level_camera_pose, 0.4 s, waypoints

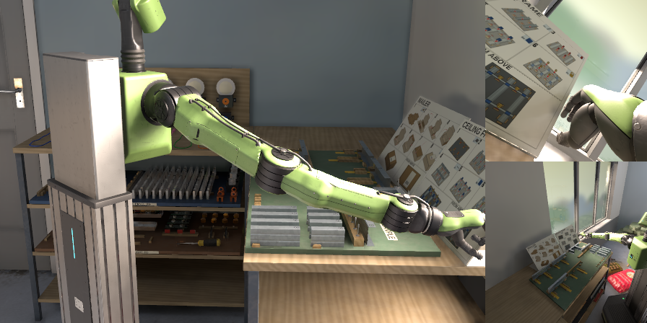R 552 522 1101, 63 77 -6, 77 -63 -3, 28, tips 15 25 124, 24 68 126, 6 68 126, -10 40 66. Base. Camera 579, 0 28 96, 100 0 0
R638631525563577494577437497028t500500500i500500500m500500500r500500500 B500500500

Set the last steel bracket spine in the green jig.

R638631530564577498577436500028m500500499
